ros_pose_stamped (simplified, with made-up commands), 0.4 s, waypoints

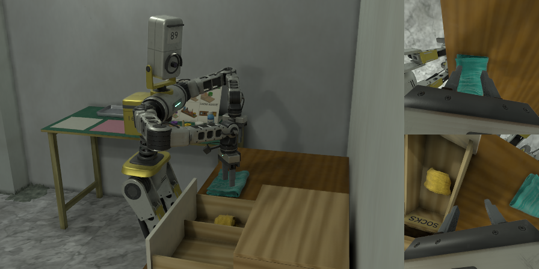R 408 -264 951, 0 -1 -100, -58 81 -1, 59. L 336 176 966, 0 0 -100, 98 -19 0, 44. Base. Camera 771 -1833 1679, -27 91 -32, 96 28 -2
right_pose: {position: {x: 0.4076, y: -0.2636, z: 0.9509}, orientation: {x: 0.307, y: -0.952, z: 0.004, w: 0.001}}
right_gripper: {position: 0.0587}
left_pose: {position: {x: 0.3358, y: 0.1765, z: 0.9658}, orientation: {x: 0.773, y: 0.634, z: 0.001, w: 0.000}}
left_gripper: {position: 0.0437}
base: {forward: 0.0000, left: 0.0000, turn_left: 0.000}

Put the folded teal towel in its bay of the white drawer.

right_pose: {position: {x: 0.3817, y: -0.1646, z: 0.9194}, orientation: {x: 0.508, y: -0.861, z: 0.000, w: 0.001}}
left_pose: {position: {x: 0.3361, y: 0.1769, z: 0.9653}, orientation: {x: 0.774, y: 0.633, z: 0.002, w: 0.000}}
base: {forward: -0.0002, left: 0.0000, turn_left: 0.000}
